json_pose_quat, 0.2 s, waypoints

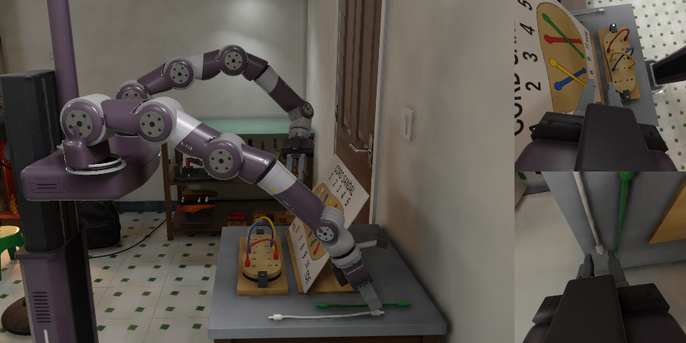R 697 -257 842, 49 4 -87, -7 100 0, 28. L 546 119 1030, -13 -61 -78, -95 30 -8, 24. Base. Camera 428 -1221 1433, 0 96 -27, 100 -1 -1
{"right": {"position": [0.697, -0.257, 0.842], "rotation": [0.255, -0.033, 0.966, 0.010], "gripper": 0.028}, "left": {"position": [0.546, 0.119, 1.030], "rotation": [0.243, 0.548, -0.769, 0.224], "gripper": 0.024}, "base": [0.000, 0.000, 0.000]}

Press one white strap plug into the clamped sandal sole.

{"right": {"position": [0.697, -0.257, 0.829]}}
